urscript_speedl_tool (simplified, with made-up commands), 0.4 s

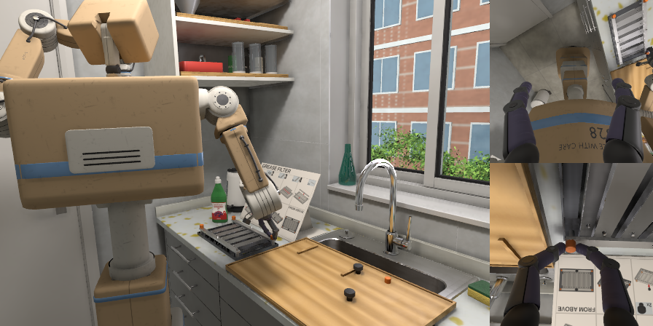R 86 503 1219, 33 92 21, -55 0 84, 14, tips 0 -16 146, 0 14 146. L -414 48 1151, 0 100 0, 98 0 20, 126, tips 0 75 146, 0 -74 147. Base. Camera 552, -1 17 99, 100 4 0

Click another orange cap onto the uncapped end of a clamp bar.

right: speedl(in_tool([0.000, 0.000, 0.000, 0.00, 0.00, 0.00]), a=5)
right: rq_move(208)
right: set_thumb([0.000, -0.029, 0.005])
right: set_index([0.000, 0.036, 0.008])
left: speedl(in_tool([0.000, 0.000, 0.000, 0.00, 0.00, 0.00]), a=5)
left: rq_move(0)
left: set_thumb([0.000, 0.000, 0.000])
left: set_index([0.000, 0.000, 0.000])
set_base([0.000, 0.000, 0.000])
